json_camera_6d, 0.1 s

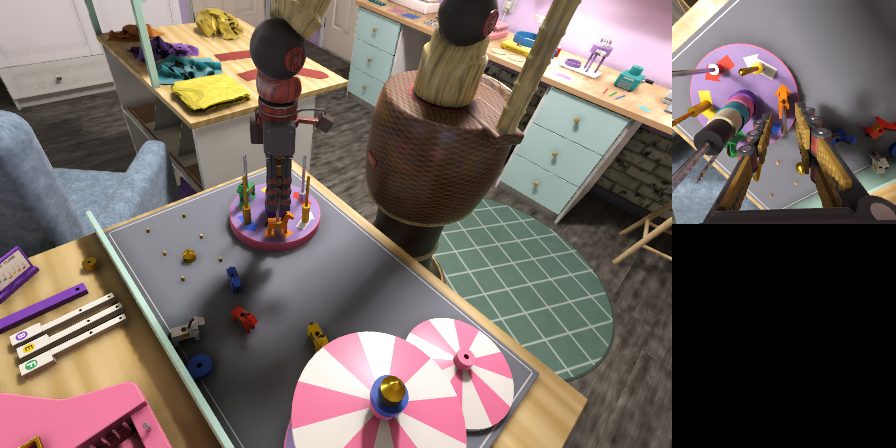R -116 -57 716, -11 72 69, 17 70 -70, 30. Camera 618, 12 -71 -70
{"arm": {"position": [-0.116, -0.057, 0.716], "rotation": [0.979, -0.036, 0.200, 0.168, 0.697, -0.697], "gripper": 0.030}}

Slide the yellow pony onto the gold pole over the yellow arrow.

{"arm": {"position": [-0.109, -0.095, 0.672], "rotation": [0.974, -0.061, 0.217, 0.197, 0.699, -0.688], "gripper": 0.030}}
